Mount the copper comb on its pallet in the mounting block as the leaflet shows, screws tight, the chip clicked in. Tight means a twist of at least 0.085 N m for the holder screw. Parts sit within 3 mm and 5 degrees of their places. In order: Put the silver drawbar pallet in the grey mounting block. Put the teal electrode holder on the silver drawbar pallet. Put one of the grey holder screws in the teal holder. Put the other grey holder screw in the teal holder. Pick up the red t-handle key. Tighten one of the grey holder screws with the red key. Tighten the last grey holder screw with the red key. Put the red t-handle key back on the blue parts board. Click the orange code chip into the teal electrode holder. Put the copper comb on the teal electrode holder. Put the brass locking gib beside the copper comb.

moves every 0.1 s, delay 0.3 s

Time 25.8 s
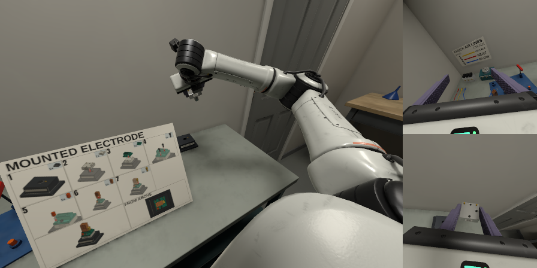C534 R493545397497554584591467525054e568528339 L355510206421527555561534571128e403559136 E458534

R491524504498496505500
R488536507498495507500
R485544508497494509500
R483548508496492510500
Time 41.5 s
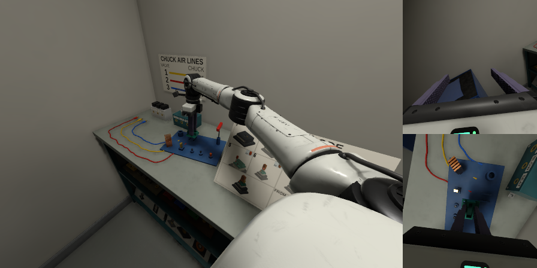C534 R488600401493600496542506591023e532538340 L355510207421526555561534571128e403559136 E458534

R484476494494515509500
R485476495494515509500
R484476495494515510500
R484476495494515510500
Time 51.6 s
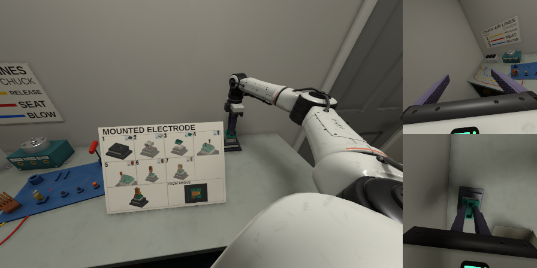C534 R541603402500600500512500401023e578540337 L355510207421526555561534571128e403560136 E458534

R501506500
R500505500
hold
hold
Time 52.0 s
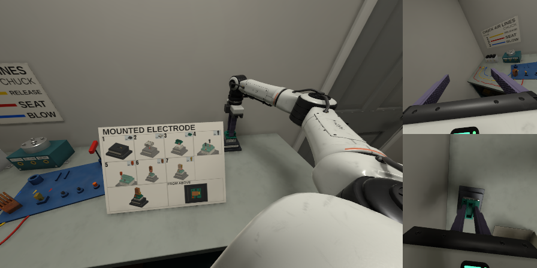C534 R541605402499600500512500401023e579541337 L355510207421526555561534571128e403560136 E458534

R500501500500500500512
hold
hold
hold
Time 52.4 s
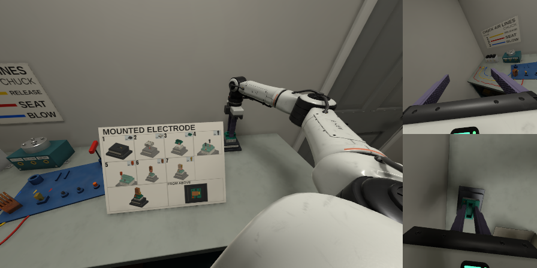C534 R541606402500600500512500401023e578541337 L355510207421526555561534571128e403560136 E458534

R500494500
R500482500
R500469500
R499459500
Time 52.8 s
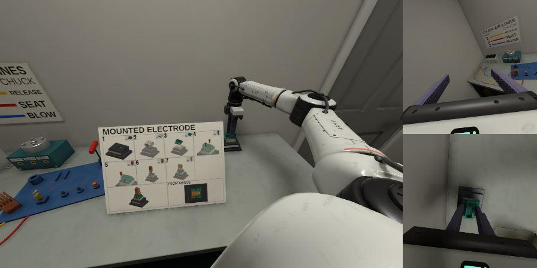C534 R541605402500600500512500401035e578540337 L355510207421526555561534571128e403560136 E458534

R495457501502496499500
R490463501506490497500
R487470502509486496500
R485475503509484496500
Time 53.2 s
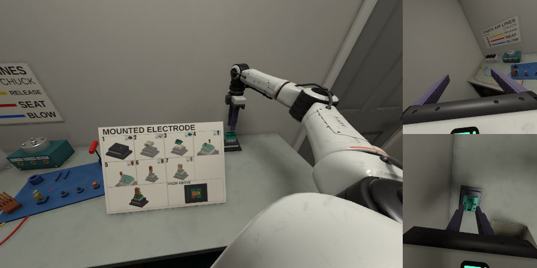C534 R540589402500600501514501401035e577536337 L355510207421526555561534571128e403560136 E458534

R485478503509484496500
R484479502509484496500
R484479502509485496500
R484478503510485496500
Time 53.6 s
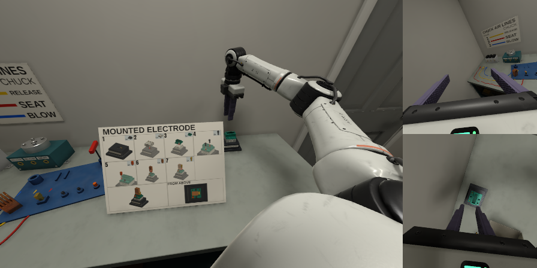C534 R534577403504599516537513408035e577532337 L355510207421526555561534571128e403560136 E458534

R484478503510484497500e502492498
R484478502509484497500
R484479502509484496500
R483478503509484496500
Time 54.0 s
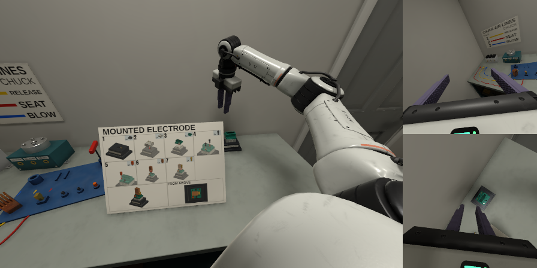C534 R527567404503595532559524423035e577529336 L355510207421526555561534571128e403560136 E458534

R483478502509485497500
R483478502510485497500
R483478502510484496500
R482478502509484496500
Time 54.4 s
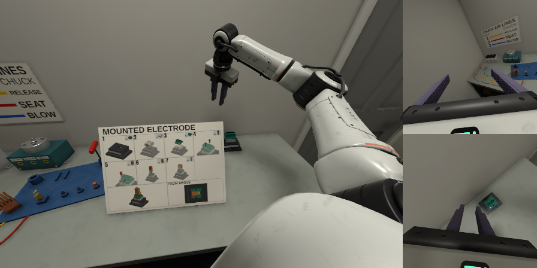C534 R519557405499589545577529443035e576527336 L355510207421526555561534571128e403559136 E458534

R482478502509485496500
R482477502510485497500
R482477501509484497500
R483478501509484496500
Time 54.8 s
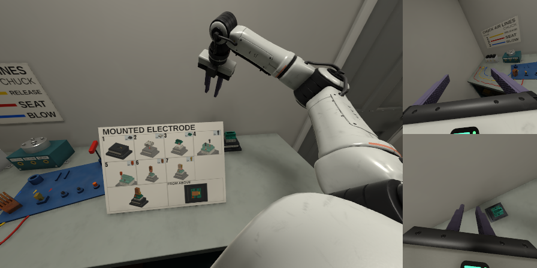C534 R511547406492582557590531468035e576525336 L355510207421526555561534571128e403559136 E458534

R482478501510485496500
R482477501510485497500
R482477501509484497500e501494498
R483479501509485496500
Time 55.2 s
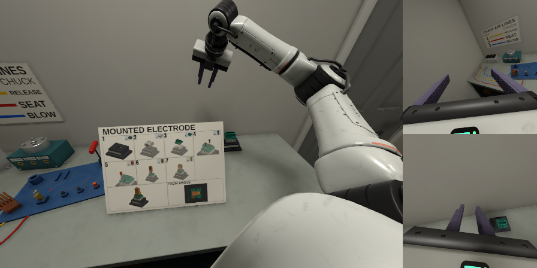C534 R504538406483575564596528492035e575524336 L355510207421526555561534571128e403560136 E458534

R485482500508487497500
R488486500506490498500
R493491500504494499500
hold
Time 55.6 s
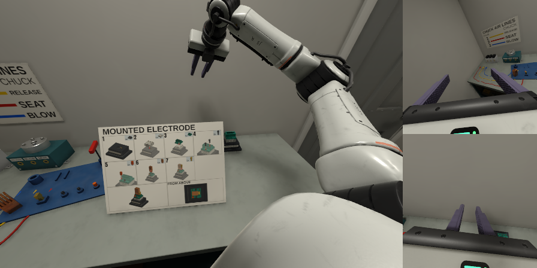C534 R496527407470566569595522521035e575521335 L355510207421526555561534571128e403559136 E458534

hold
R500500500
hold
B500500503
B500500511
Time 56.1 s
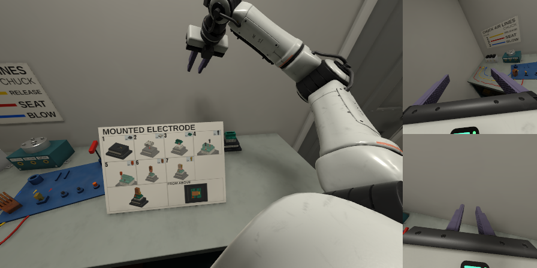C534 R494525407467564570594520527035e575521335 L355510207421526555561534571128e403559136 E458534

B500500523
R499500500 L500500499 B500500535
R498500499 B500500546
L500501498 B500500555
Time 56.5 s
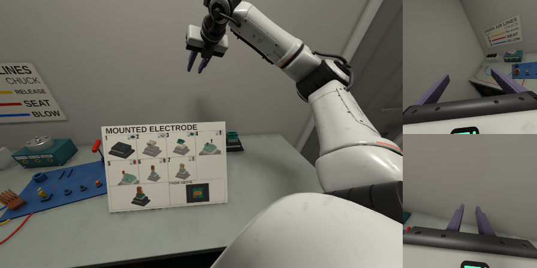C534 R494525407467564570594520527035e575521335 L355510207421526555561534571128e403559136 E458534

R499500500 B500500562
R499500500 B500500568
B500500572
B500500574
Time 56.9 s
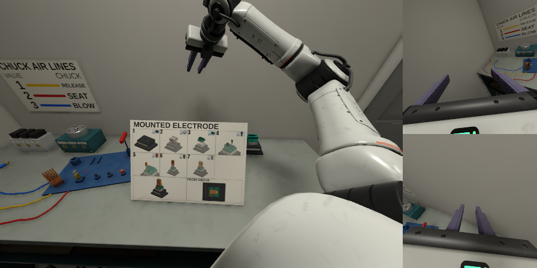C534 R493525407467564570594520527035e575521335 L355510206421526555561534571128e403560136 E458534

R500499500500499500500 B500500575
B500500573
B500500569
B500500563
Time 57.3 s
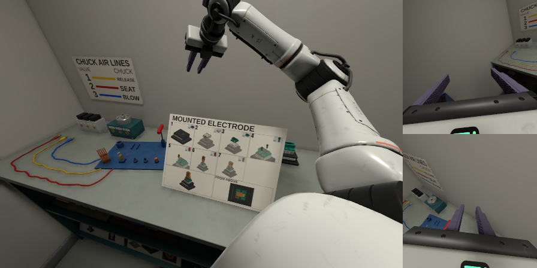C534 R493525407467564569594520527035e575521335 L355510206421526556562534571128e403560136 E458534

B500500556
B500500547
R501500500 B500500537
L500499501 B500500526
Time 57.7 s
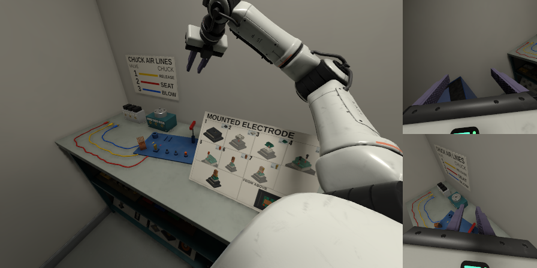C534 R493525407467564569594520527035e575521335 L355510206421526556562534571128e403560136 E458534

R502500500 B500500515
R503500500500501500500 L500500502
hold
hold
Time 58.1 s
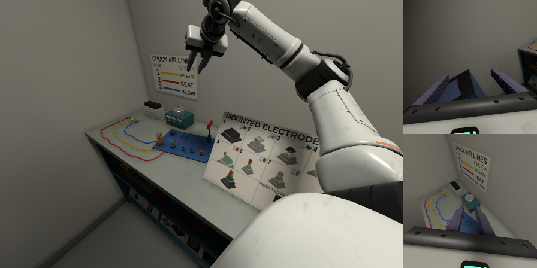C534 R493525407467564569594520527035e575521335 L355510206421526556562534571128e403560136 E458534

R499500500
hold
hold
hold
R498506499499496498489
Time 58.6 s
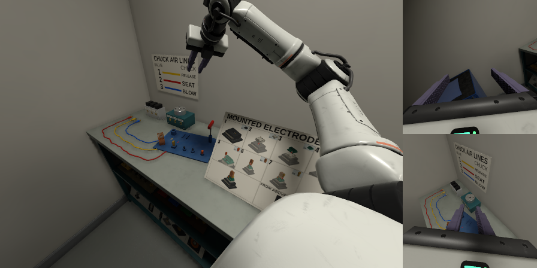C534 R494525407467564570594520526035e575521335 L355510207421526555561534571128e403560136 E458534

R496513497498492495500
R494521496497489493500
R493525495497487491500
R492527494496485491500
R492527494496484491500
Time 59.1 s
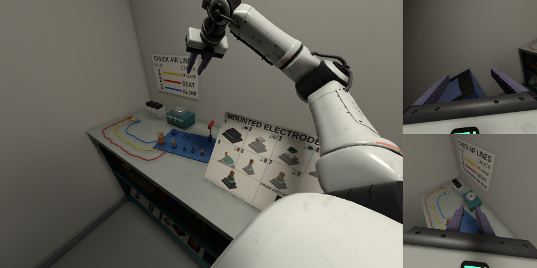C534 R492529406465567566593515534026e575523336 L355510207421526555561534571128e403560136 E458534

R492527494496484490500
R493528494496485490500
R493527494496485491500
R493527493496485491500
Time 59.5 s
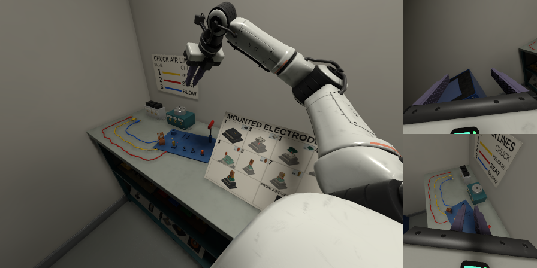C534 R489541403461575553584505554024e573525337 L355510207421526555561534571128e403560136 E458534

R493527493496485490500
R493527494496484490500
R494527494496484490500
R494527494497485491500
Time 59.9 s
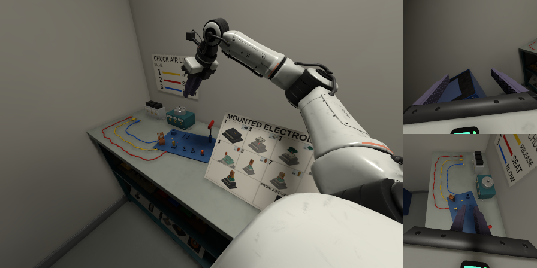C534 R486553400463584539569497572024e569526338 L355510207421526555561534571128e403560136 E458534

R494527494497485491500
R495527494496485490500
R494527494496485490500e478500503
R494526494496485490500
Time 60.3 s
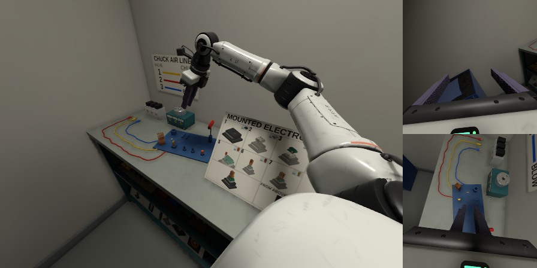C534 R483565397468591526549493587024e562528340 L355510207421526555561534571128e403560136 E458534

R495526495497485490500
R495527495497484491500
R495526495496484491500
R495525495496485490500
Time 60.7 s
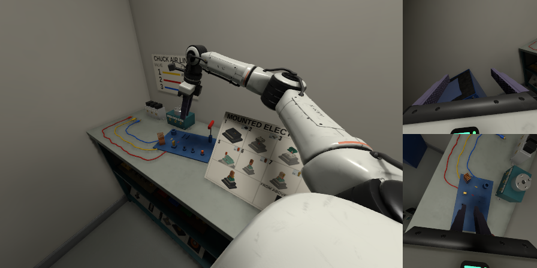C534 R480577395478597513525493596024e552529341 L355510207421526555561534571128e403560136 E458534

R495526494497485490500
R496527495497485491500
R497534497497488492500
R498539498498492494500
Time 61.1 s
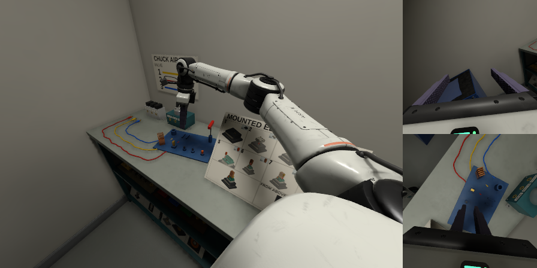C534 R478589392490599503500497600024e539532341 L355510207421526555561534571128e403559136 E458534

R499535499
R500525500
R500513500
hold
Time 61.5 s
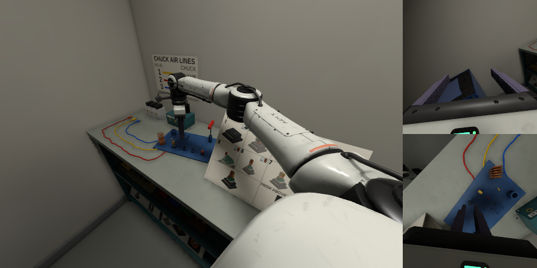C534 R477605391501600499484502599024e530539339 L355510207421527555561534571128e403559136 E458534

hold
hold
R500500500
hold
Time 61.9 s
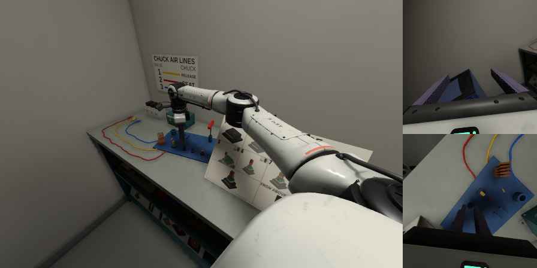C534 R477610391501600499484501599024e531541339 L355510207421526555561534571128e403560136 E458534

hold
R501500500
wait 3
R500507500
R500515500
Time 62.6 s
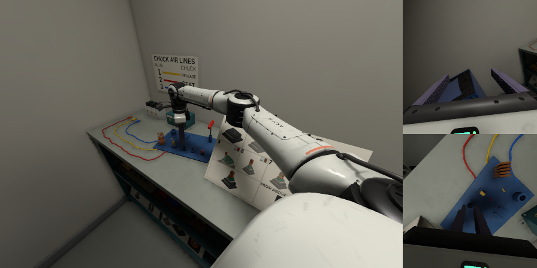C534 R477610391501600499484501599024e531541339 L355510207421526555561534571128e403560136 E458534

R500518501
R500516500
R500514500
R500511500
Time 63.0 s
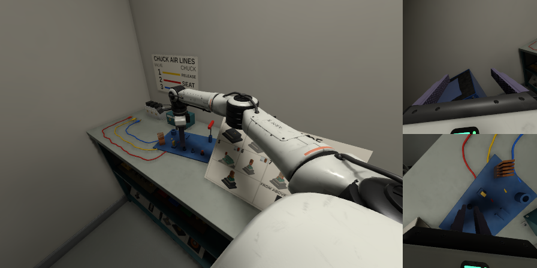C534 R477615391501600499484501599024e531543339 L355510207421526555561534571128e403560136 E458534

R500506500
hold
hold
R499500500500499500476
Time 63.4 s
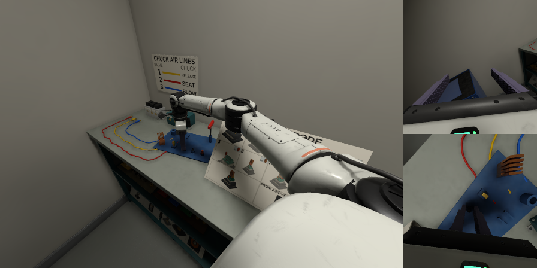C534 R477620391501600499484501599024e530546339 L355510207421526555561534571128e403560136 E458534

hold
hold
hold
hold
hold
